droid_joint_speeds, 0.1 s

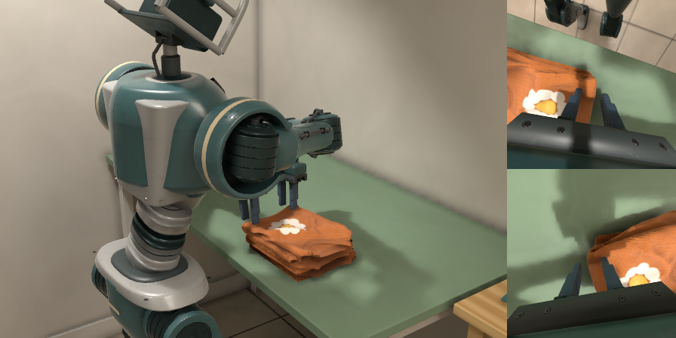R joints 80 -18 -106 50 -89 80 69, 449 129 879, -4 -9 -100, 1 -100 9, 36. L joints 73 46 -102 128 64 -73 87, 314 124 878, 3 -10 -99, 0 100 -10, 35. Torso joints 445. Base. Camera -560 -1031 1579, 57 74 -36, 79 -61 -1

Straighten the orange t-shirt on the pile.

[0.01, 0.01, 0.04, 0.03, 0.00, -0.07, 0.00, 0.68, 0.03, 0.02, -0.01, 0.03, -0.01, -0.10, 0.02, 0.68, 0.000, 0.000, 0.000, 0.00]
